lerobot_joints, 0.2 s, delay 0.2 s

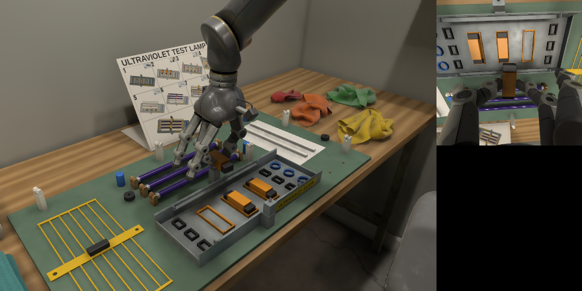R joints 17 27 9 108 -16 52 -96, 577 -77 137, 2 5 -100, 27 96 5, 21, tips 0 -24 175, 30 100 175, 0 20 177, -30 96 176. Torso joints 800. Base. Camera 170 484 565, 51 -70 -50, -81 -59 1
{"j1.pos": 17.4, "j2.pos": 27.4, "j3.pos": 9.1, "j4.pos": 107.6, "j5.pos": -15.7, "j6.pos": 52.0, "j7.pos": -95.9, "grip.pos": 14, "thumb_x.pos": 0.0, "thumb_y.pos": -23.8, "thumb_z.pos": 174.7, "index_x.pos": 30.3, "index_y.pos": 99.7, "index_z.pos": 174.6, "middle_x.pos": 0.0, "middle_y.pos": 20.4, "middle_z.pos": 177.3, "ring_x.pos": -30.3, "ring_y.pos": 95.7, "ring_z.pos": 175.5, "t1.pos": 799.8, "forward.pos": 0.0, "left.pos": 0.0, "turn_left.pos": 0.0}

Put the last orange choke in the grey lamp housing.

{"j1.pos": 12.3, "j2.pos": 23.4, "j3.pos": 11.7, "j4.pos": 117.2, "j5.pos": -14.7, "j6.pos": 46.1, "j7.pos": -90.3, "grip.pos": 4, "thumb_x.pos": 0.0, "thumb_y.pos": 3.7, "thumb_z.pos": 162.0, "index_x.pos": 30.3, "index_y.pos": 99.3, "index_z.pos": 174.8, "middle_x.pos": 0.0, "middle_y.pos": -21.8, "middle_z.pos": 153.6, "ring_x.pos": -30.3, "ring_y.pos": 95.1, "ring_z.pos": 175.8, "t1.pos": 799.9, "forward.pos": 0.2, "left.pos": 0.0, "turn_left.pos": 0.0}
